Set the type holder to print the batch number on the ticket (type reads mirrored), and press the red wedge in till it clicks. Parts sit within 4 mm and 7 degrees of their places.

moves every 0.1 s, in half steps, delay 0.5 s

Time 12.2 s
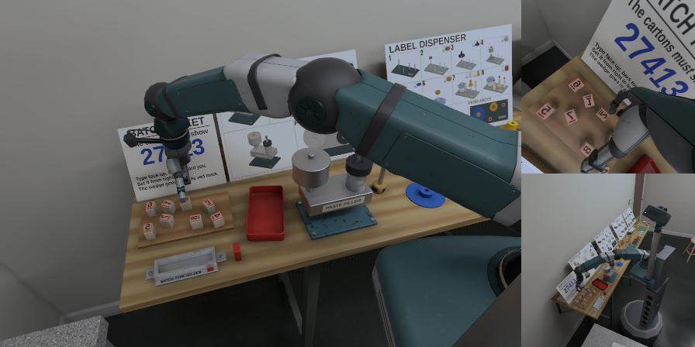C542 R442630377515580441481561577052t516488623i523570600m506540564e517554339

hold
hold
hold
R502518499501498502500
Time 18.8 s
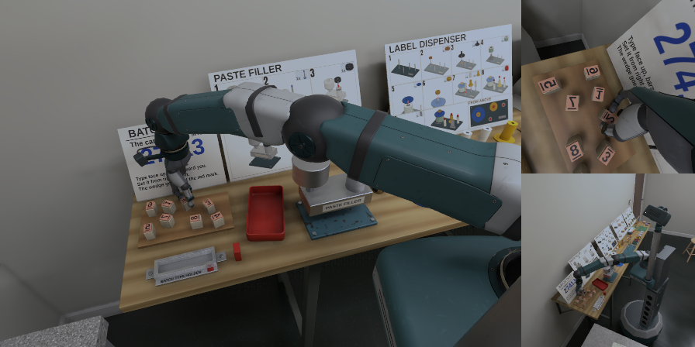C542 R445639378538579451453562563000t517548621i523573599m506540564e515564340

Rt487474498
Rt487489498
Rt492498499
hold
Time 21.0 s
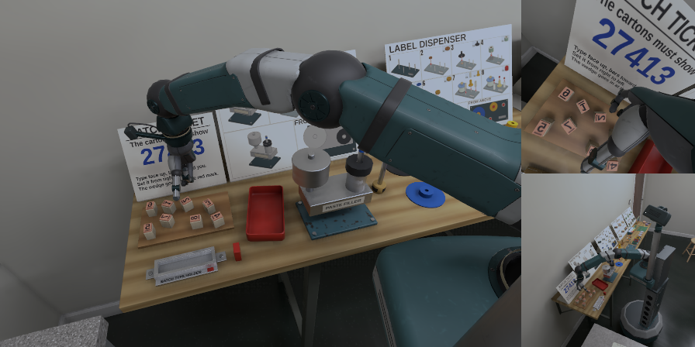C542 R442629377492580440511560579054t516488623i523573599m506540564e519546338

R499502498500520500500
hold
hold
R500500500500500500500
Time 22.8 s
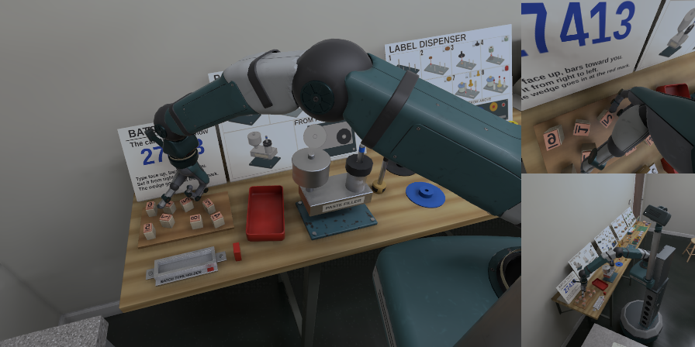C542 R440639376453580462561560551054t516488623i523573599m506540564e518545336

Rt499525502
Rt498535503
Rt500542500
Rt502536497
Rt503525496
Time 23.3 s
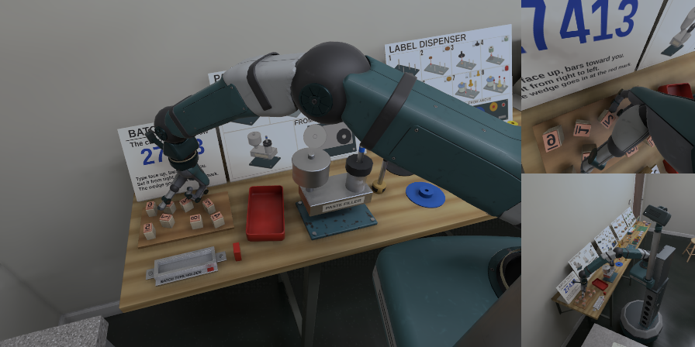C542 R440639376453580462561560551052t515490623i523573599m506540564e518545336

hold
Rt500499500
Rt499491501i500499500
Rt499487501
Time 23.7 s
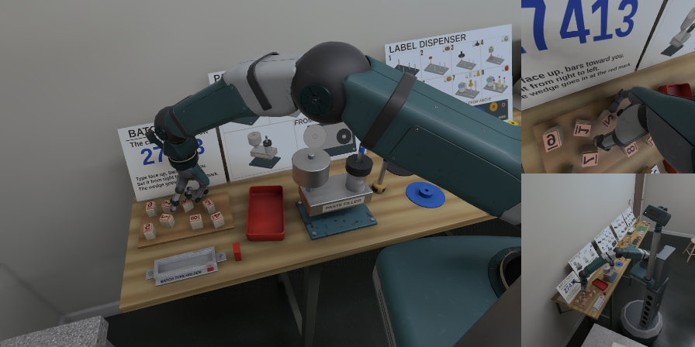C542 R440639376453580462561560551007t515535626i523573599m506540564e518545336

Rt501496500
Rt502511497
Rt503519495
Rt502517495
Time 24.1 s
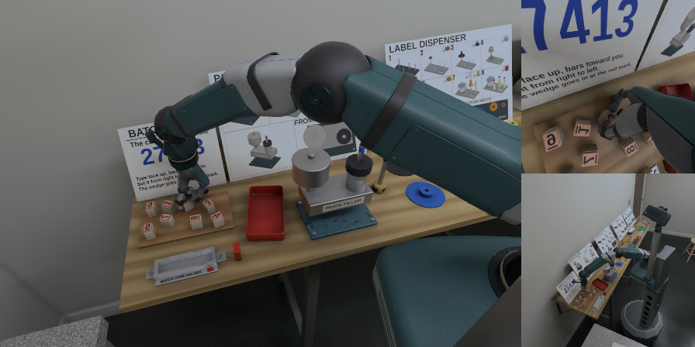C542 R440639376453580462561560551003t515539624i523574599m506540564e518545336

Rt501511496
Rt501508497
Rt502506497
hold
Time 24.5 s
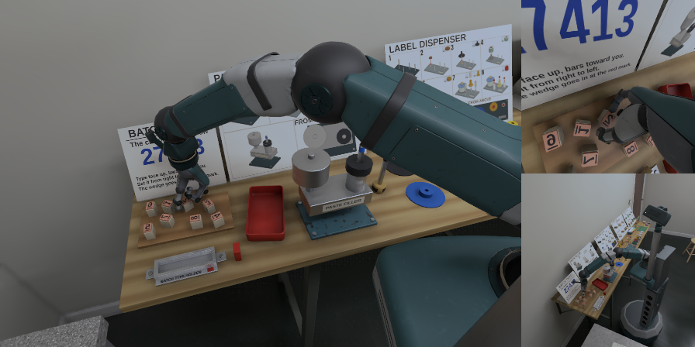C542 R440639376453580462561560551000t516542623i523573599m506540564e518545336

hold
R501474502t502510496
R503448496500496500500
R513438477500482500500
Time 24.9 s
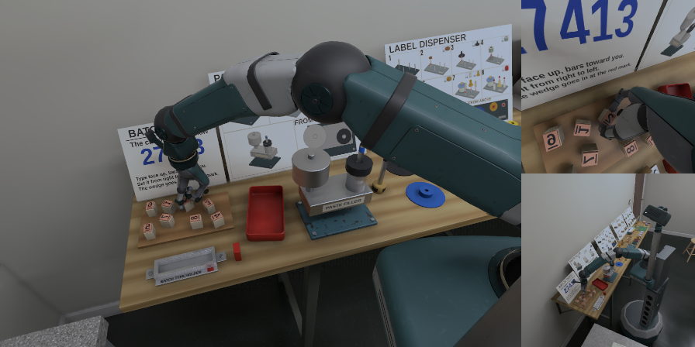C542 R440639376453580462561560551000t516543623i523575599m506540564e518545336

R526448450499466498500
R536470427499448498500
R541490411498434496500
R546500403498428496500
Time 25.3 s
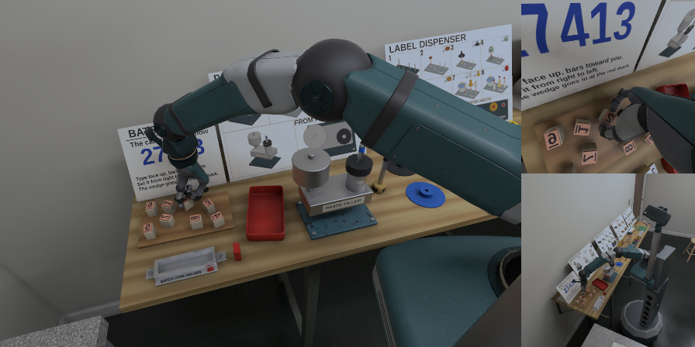C542 R440634376454580461561560552000t516544622i523576599m506540564e519542335

R546502403498428496500
R546502406496428497500
R540504413496432497500
R530512437497450499500
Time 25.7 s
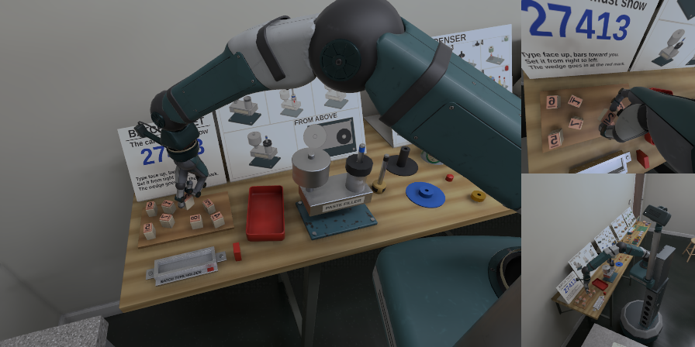C542 R447628362470580448541560569000t516544622i523576599m506540564e523529329

R519518463499470498500
R508514485
hold
R500500500500500500500
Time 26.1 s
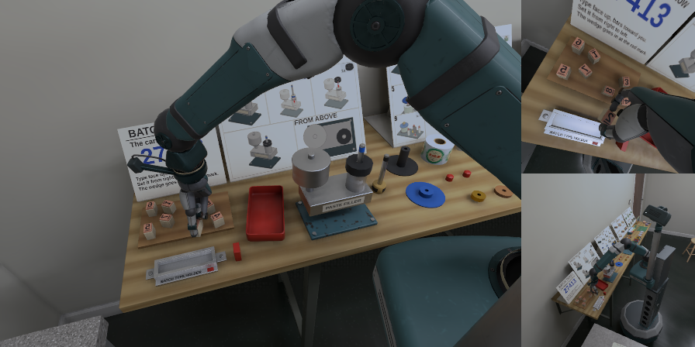C542 R457628342500579439504561579000t516544622i523576599m506540564e527520321

hold
hold
hold
hold
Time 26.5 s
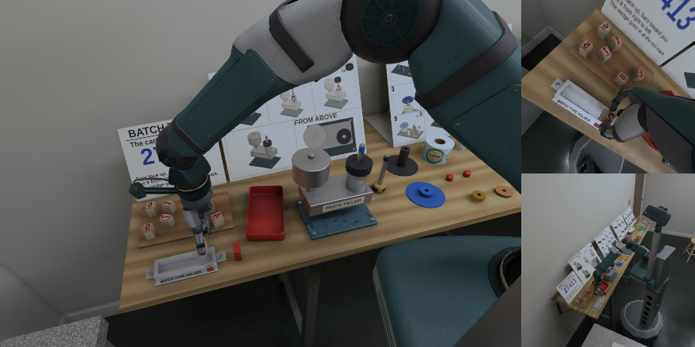C542 R460631337509579439493562579000t516544622i523576599m506540564e527520319

hold
R502502499500498500500
R502506499500494500500
R501510497500492500500
R501512497
R500512500
R500512500
R500510500
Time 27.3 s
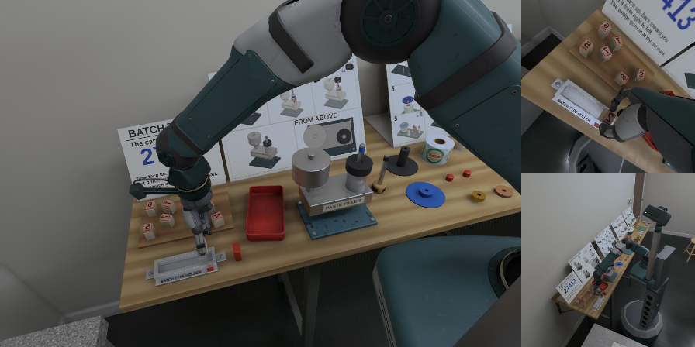C542 R460631337510579439492562578000t516545622i523576600m506540564e526520319

R502510499
R502508499
R500508500
R500506500
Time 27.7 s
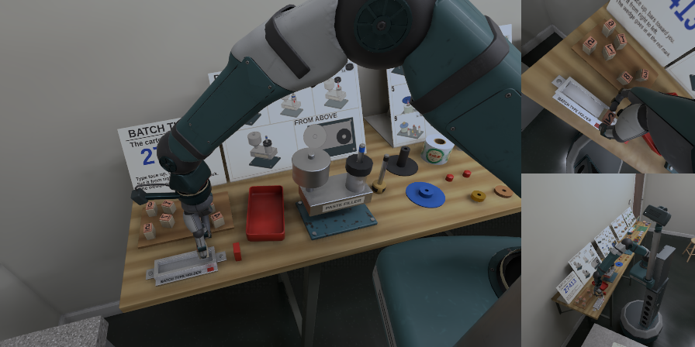C542 R460634337512579439490562578000t516545622i523576600m506540564e525521319

R499504503
R499502503
R501504502
R500508500
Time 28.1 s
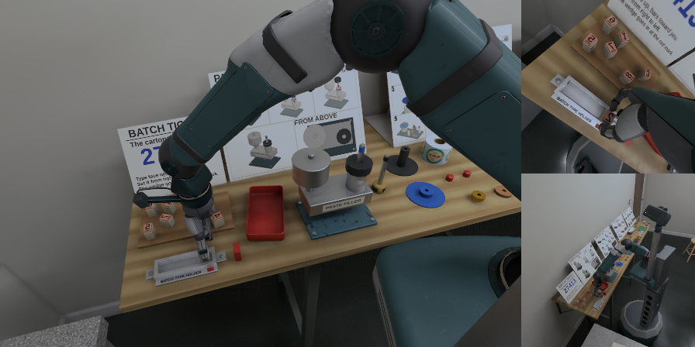C542 R460636337512579439490562578000t516545622i523576600m506540564e525522319

R500508500
R500508500
R502508499
R502510499
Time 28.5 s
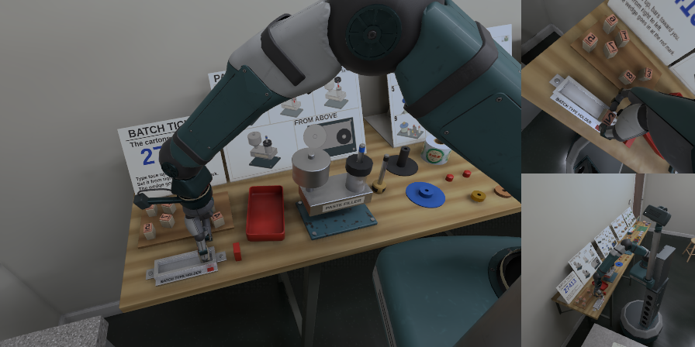C542 R460637337511579439490562578000t516544622i523576599m506540564e524523320

hold
hold
hold
Rt510484503i500499500
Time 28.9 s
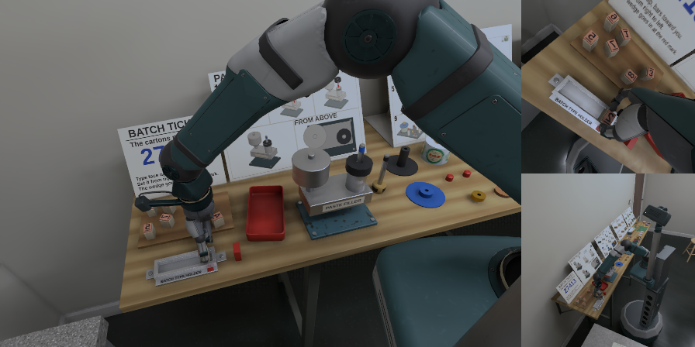C542 R460639337511579439490562578000t516545622i523576600m506540564e524524320

Rt515470501
Rt515461501
Rt503455498i500501500
Rt491470499
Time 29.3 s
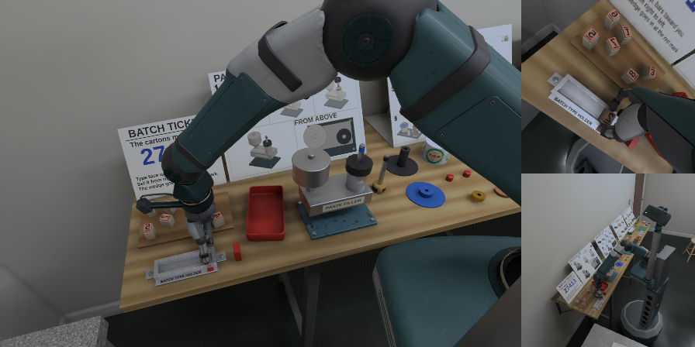C542 R460639337511579439490562578000t517544622i523576599m506540564e523524320

Rt486484499
Rt489494499
Rt493498499
hold
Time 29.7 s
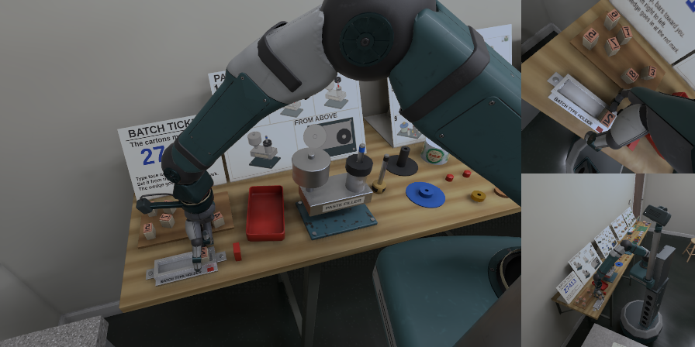C542 R460639337511579439490562578038t531505625i523575599m506540564e523524320

hold
R500474500
R496448502500496500500
R482442518501478502500
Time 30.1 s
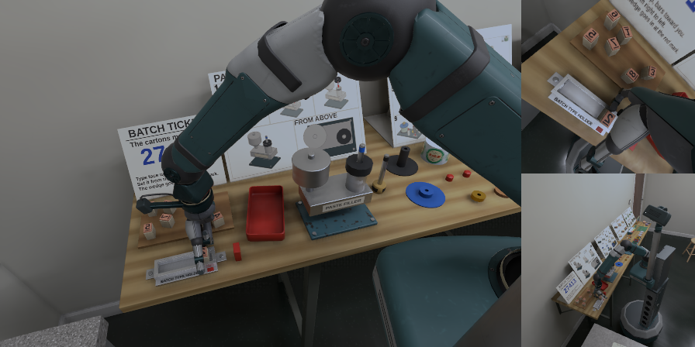C542 R460639337511579439490562578055t517488623i523576599m506540564e523524320

R463454537500458504500
R446478556501440506500
R436494563503428505500
R435504566504422507500
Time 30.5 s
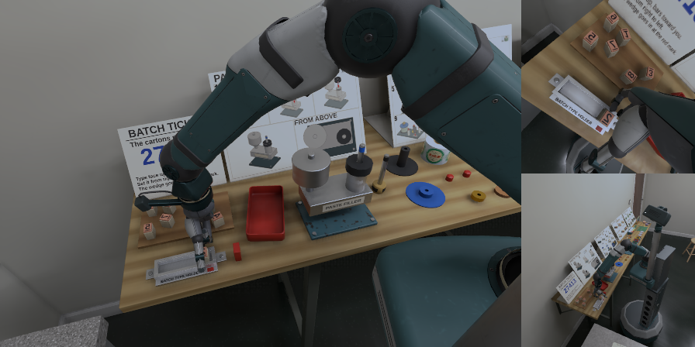C542 R460634337512579439490562578056t515488623i523576599m506540564e525522319

R437506565505422506500
R440506561505424506500
R444504557505428506500
R455502544505444504500
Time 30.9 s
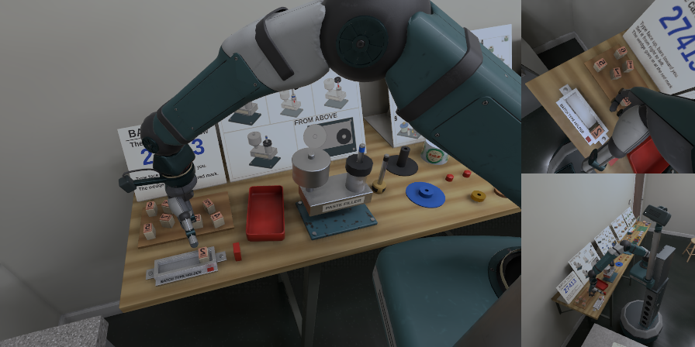C542 R450628348531580449458560568056t515488623i523576599m506540564e521529324

R470500529505462504500
R486500516504480503500
R495498507
hold
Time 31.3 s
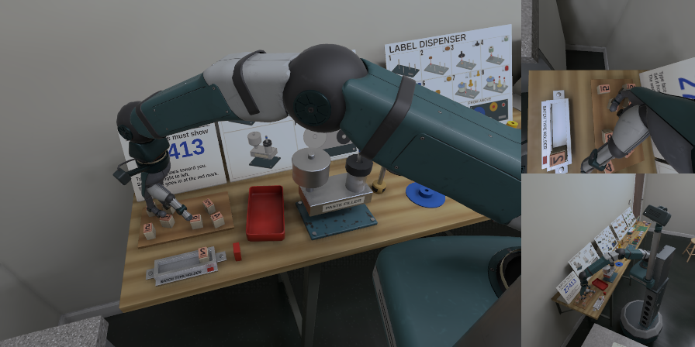C542 R439630361550583474427556538056t515488623i523576599m506540564e513549329

hold
hold
R500500500500500500500
hold
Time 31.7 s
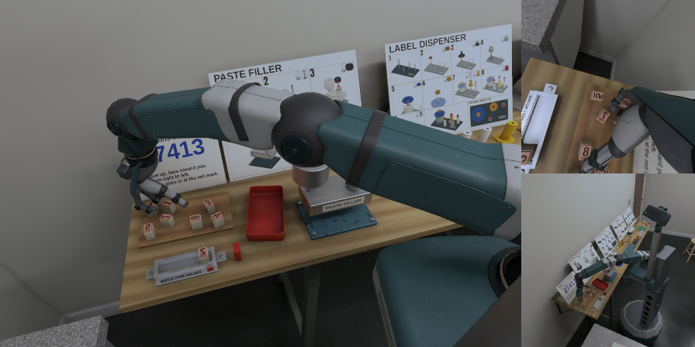C542 R435630366552584485420555525056t515488623i523576599m506540564e511559331

hold
hold
R502518499
R502536499
R502540499
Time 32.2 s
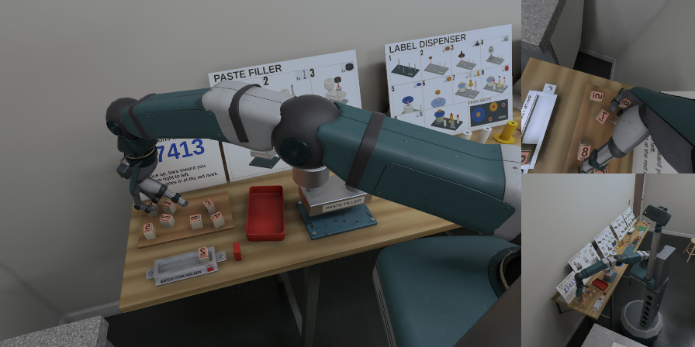C542 R435630366552584485420555526056t515488623i523576599m506540564e511560331

R500528500
R500522500
R503520501
hold
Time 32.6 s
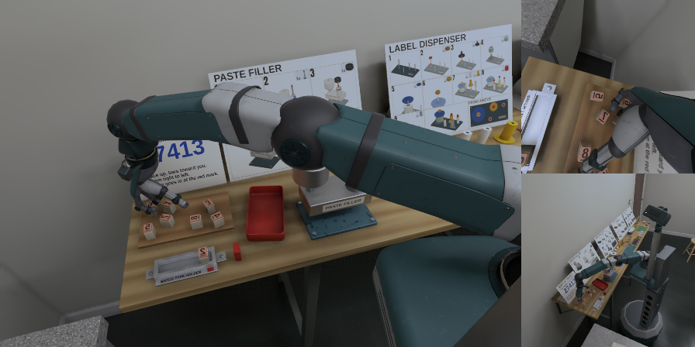C542 R435633366552584485420555526056t515488623i523576599m506540564e511561331

hold
R500498500
hold
Rt500511502
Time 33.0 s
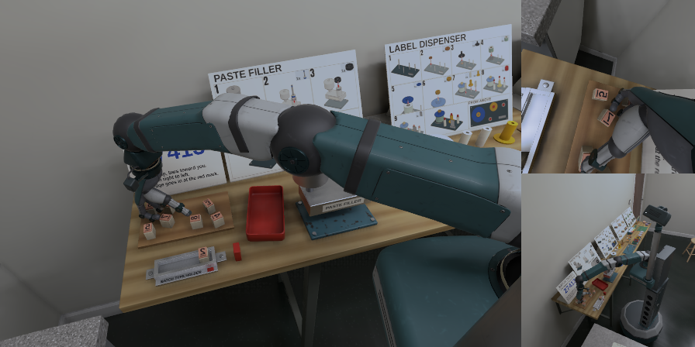C542 R435639366552584485420555526056t515488623i523576599m506540564e510563331

Rt499525502
Rt499535503
Rt500542500
Rt502537497
Rt503526496
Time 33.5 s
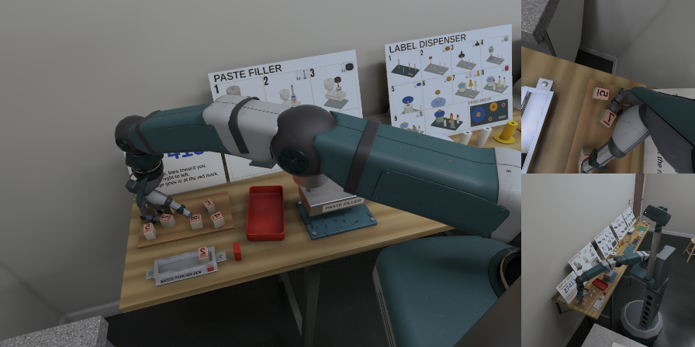C542 R435639366552584485420555526053t515490623i523576599m506540564e510563331

Rt502513497
Rt500503500
Rt499494501
Rt499487502
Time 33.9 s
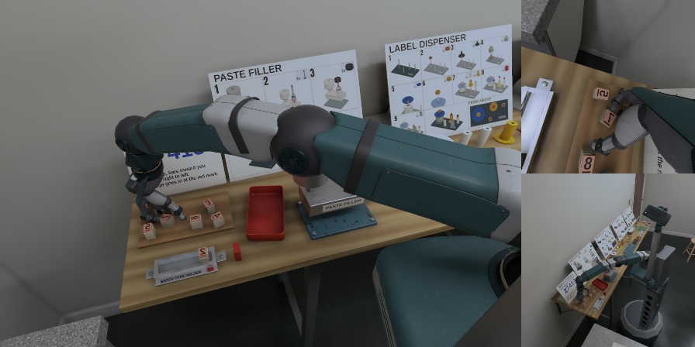C542 R435639366552584485420555526014t514529626i523576599m506540564e510563331

Rt500493500
Rt501508497
Rt502516495
Rt502516495
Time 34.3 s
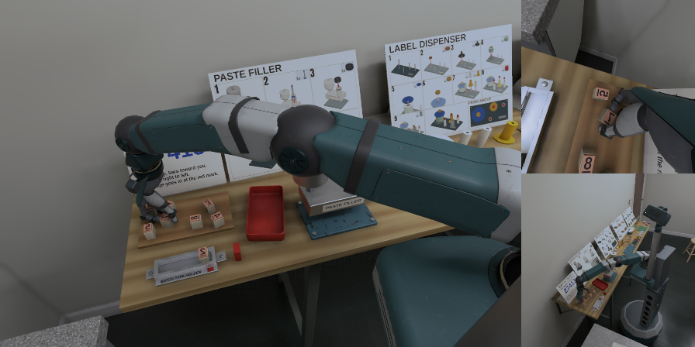C542 R435639366552584485420554526000t516543624i523576599m506541564e510563331

Rt501509497
Rt501505498
Rt501502498
Rt501500499
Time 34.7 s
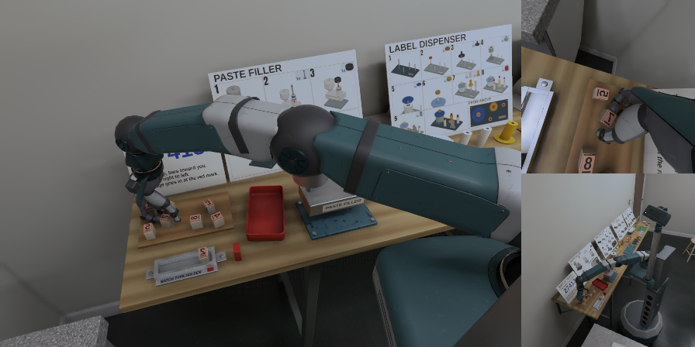C542 R435639366552584485420554526003t516541623i523576599m506540564e510563331

Rt501501498
Rt502504497
Rt502509496
hold
Rt510507497
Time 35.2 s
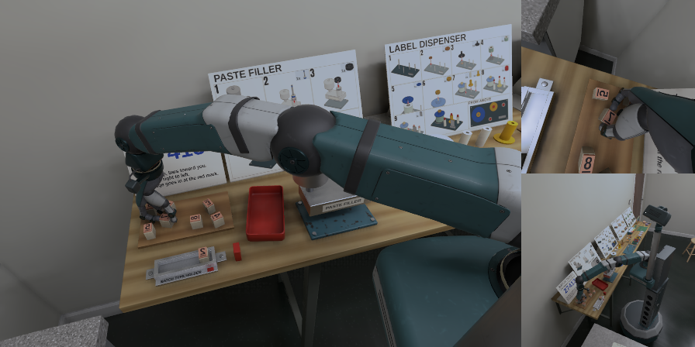C542 R435639366552584485420554526000t516545622i523577599m506540564e510563331

Rt516506497
Rt516506497
Rt512506496
Rt502505498
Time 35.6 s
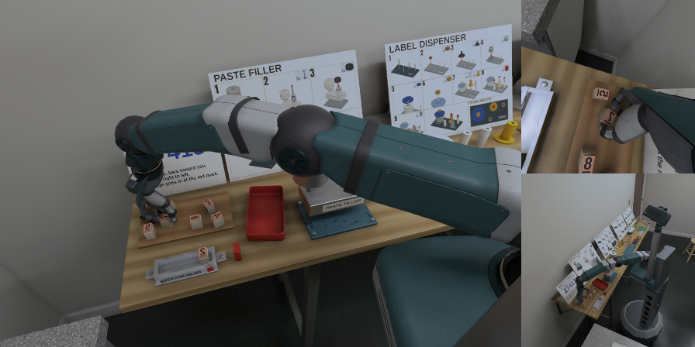C542 R435639366552584485420554526000t517545621i523577599m506540564e510563331

R500496500t492504499i500499500
R500472500
R504446495500504500500
R521438475498522501500
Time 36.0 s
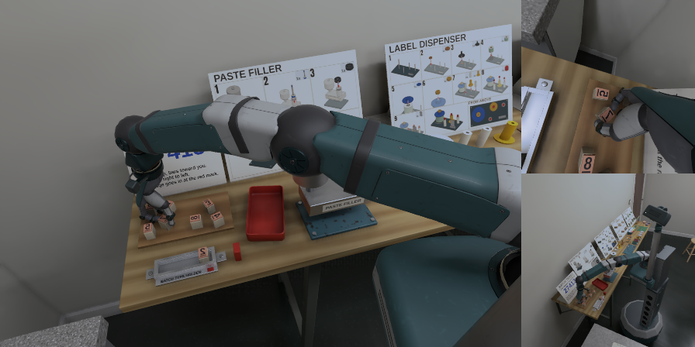C542 R435639366552584485420554526000t534544621i523578599m506540564e510563331

R541452449497542499500
R558474426495558498500
R570492414494568497500
R574502409494572497500
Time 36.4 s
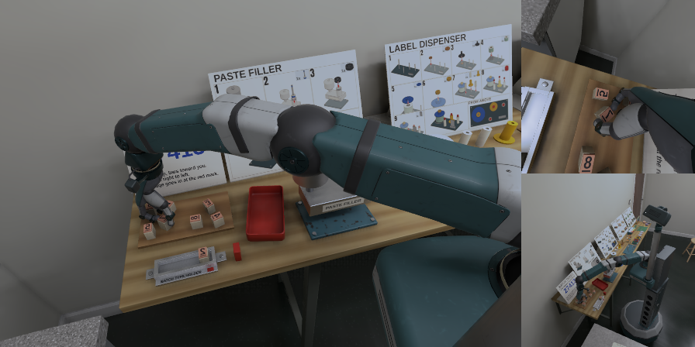C542 R435636366552584485420554526000t527544621i523578599m506540564e511559331

R571506415495566496500
R552514436495548496500
R532520463498530496500
R514518484
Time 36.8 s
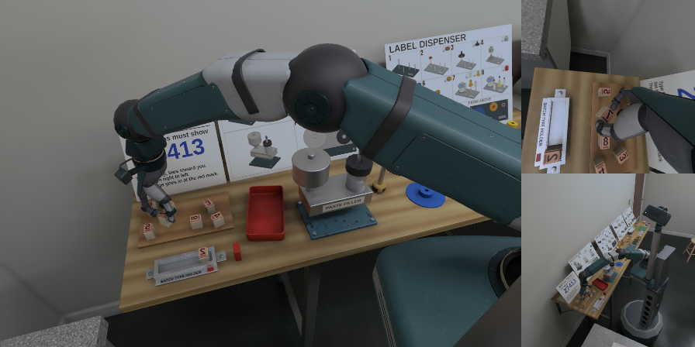C542 R443628354545583467432555548000t525545621i523578599m506540564e518534325

R504506495499504498500
hold
R500500500
hold
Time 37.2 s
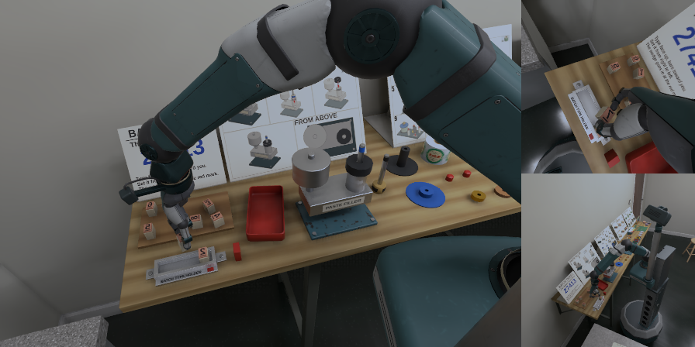C542 R455629338529581449458558569000t525544621i523578599m506540564e524522319

hold
hold
hold
R500500500500504500500
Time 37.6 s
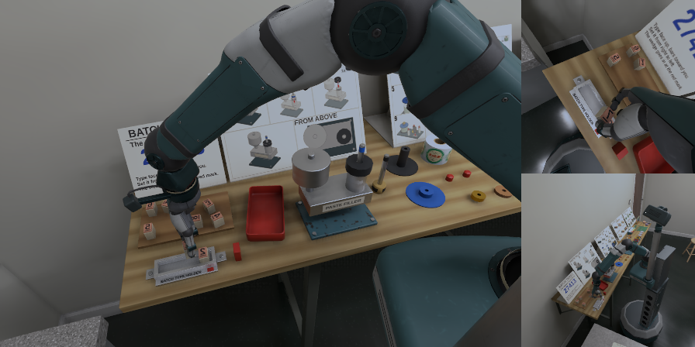C542 R456631337527581448461559571000t525545621i523578599m506540564e524522318

R499502498499512498500
R500504496498518496500
R500504496497520495500
R500504496497522495500
R498504496498522496500
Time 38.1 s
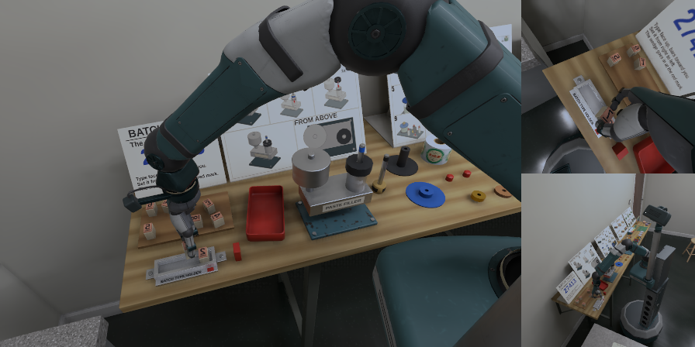C542 R456631337527581448461559571000t525544621i523578599m506540564e524522318

R501506497498516496500
R502508499499508498500
R504510500
R505510502
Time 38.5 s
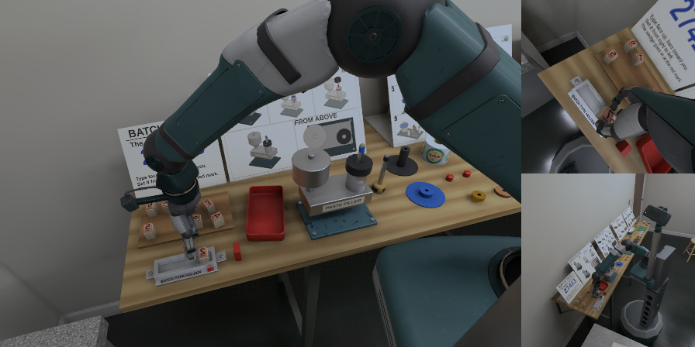C542 R456632336523579444471561574000t525545621i523578599m506540564e523523318

R505510502
R503508501
R500508500
R500506500
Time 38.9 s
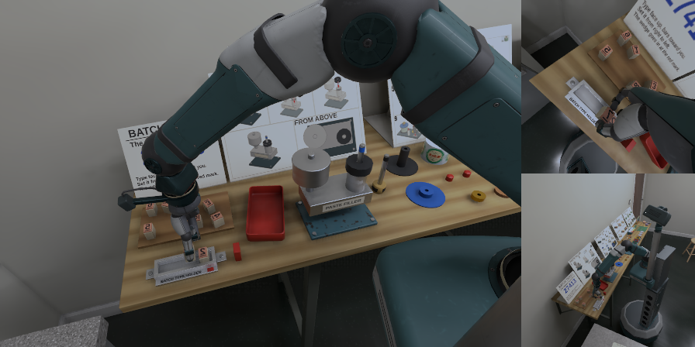C542 R455633335519579441480562576000t525545621i523578599m506540564e523524319

R500506500
R499504503
R499504503
R499506503
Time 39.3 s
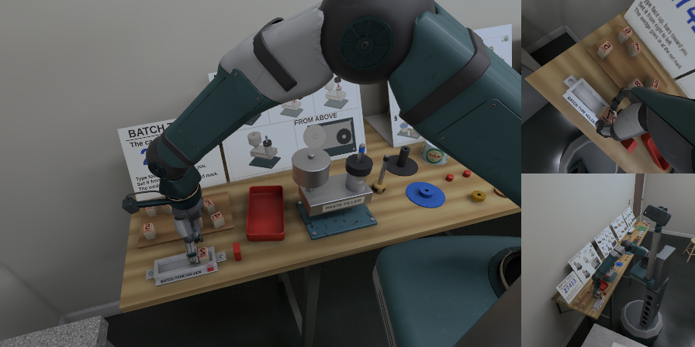C542 R456635336519579441480562576000t525544621i523578599m506540564e522524319

R500508500
R502508499
R502508499
R501508497
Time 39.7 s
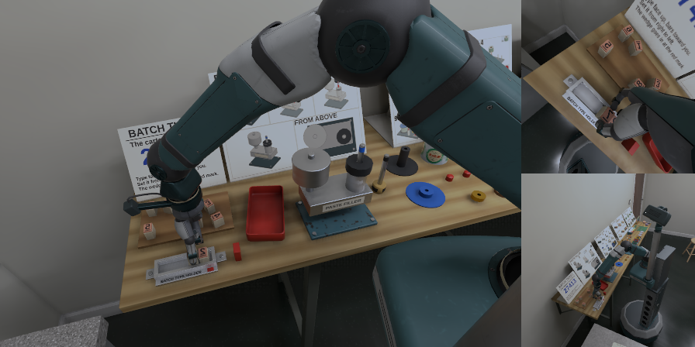C542 R456636336519579441480562576000t525545621i523578599m506540564e522525319

R501508497
hold
hold
R502500499
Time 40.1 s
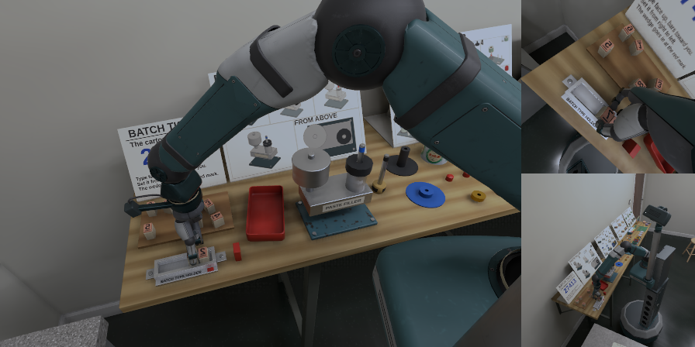C542 R456638336519579441480562576000t525545621i523578599m506540564e521526319

hold
Rt498482503i500499500
Rt500470502i500499500
Rt504461501
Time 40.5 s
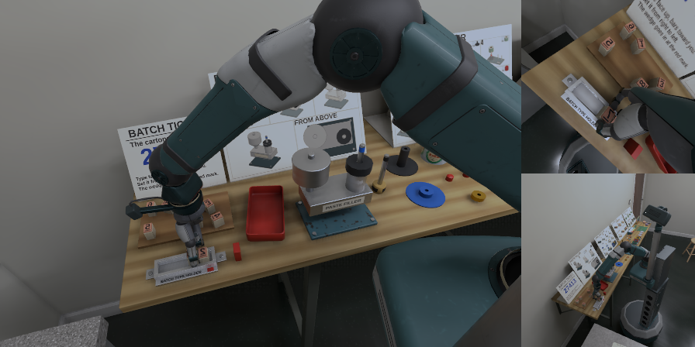C542 R456639336519579441480562576000t526544621i523578599m506540564e521526319

Rt502462500i500501500
Rt497471499
Rt494478498
hold
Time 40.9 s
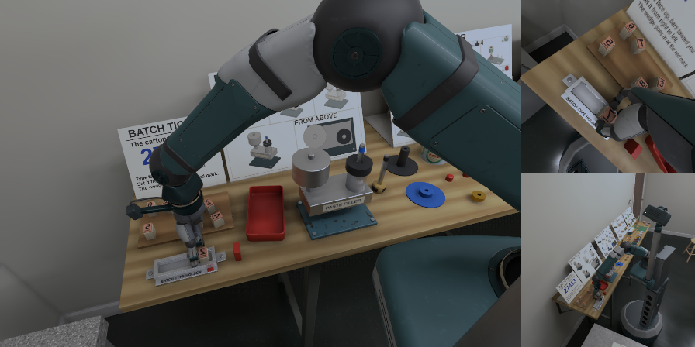C542 R456639336519579441480562576007t525537623i523578599m506540564e521526319

hold
Rt499498499
hold
hold
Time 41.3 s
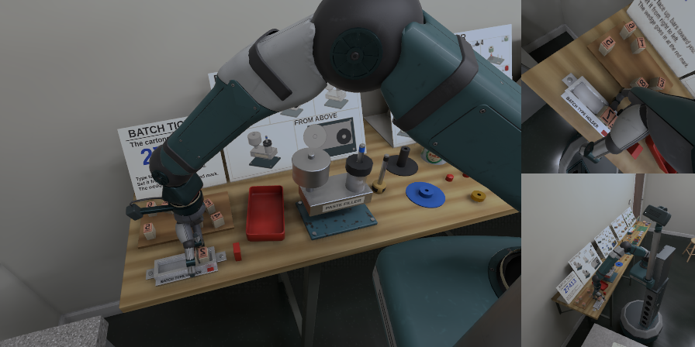C542 R456639336519579441480562576052t525493624i523578599m506540564e521526319

R500468500
R502440504500504500500
R506440520500528500500
R513460538502556499500t498501501
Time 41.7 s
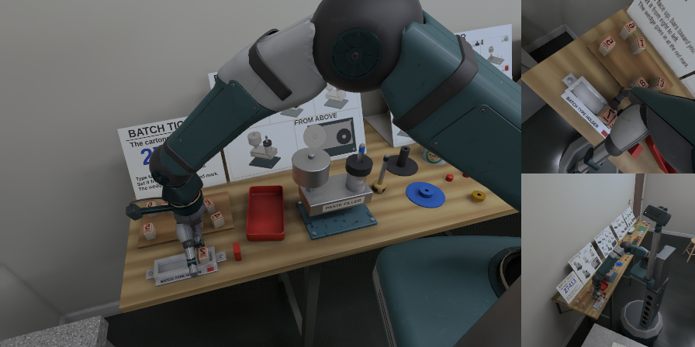C542 R456639336519579441480562576060t522484622i523579599m506540564e521526319

R515482553503576501500t496502501
R517496559503584501500t495503501
R517502559503588501500
R518506556503588501500
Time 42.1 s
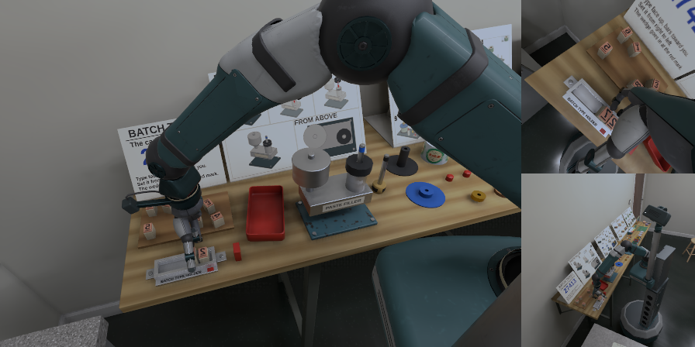C542 R456630337514579440485561578060t522484622i523579599m506540564e525522319

R517506554501586502500t499501500
R515504551501580502500
R512502541501566502500
R506502529501546502500
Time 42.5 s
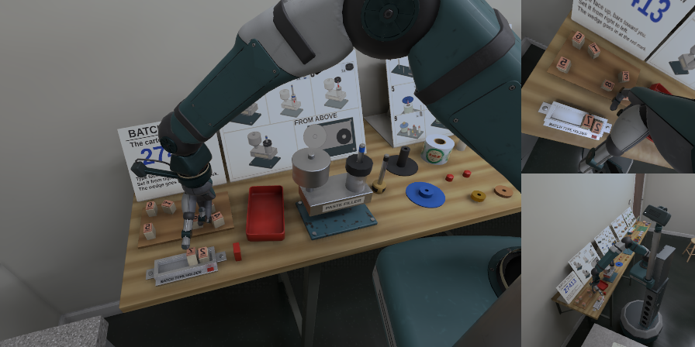C542 R458628347484580442524560576058t517486623i523579599m506540564e529519323

R503502514500524500500
hold
R500500500
R500498500500500500500
